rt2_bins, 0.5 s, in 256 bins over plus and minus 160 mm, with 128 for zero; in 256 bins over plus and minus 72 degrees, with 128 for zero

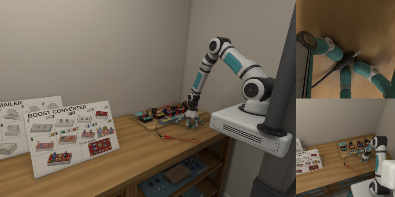R 520 -137 1, 1 -1 -100, -77 63 -1, 23, tips 0 -20 133, 112 -36 129, 11 16 132, -12 16 133, -113 -37 129. Base. Camera -201 865 570, 76 -59 -28, -61 -79 4

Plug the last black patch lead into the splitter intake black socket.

0 128 128 126 128 128 128 233 128 132 128 128 128 128 126 125 128 131 125 128 128 128 128 128 128 128
